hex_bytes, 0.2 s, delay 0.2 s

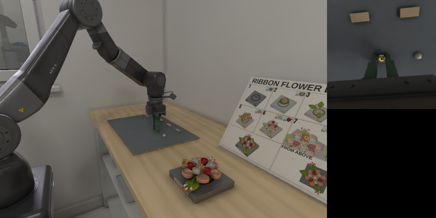R -38 323 835, 0 100 0, 47 0 -88, 17. Base. Camera 346, 0 27 96, 100 1 0

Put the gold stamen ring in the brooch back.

7FF800767800800800EF1800800800
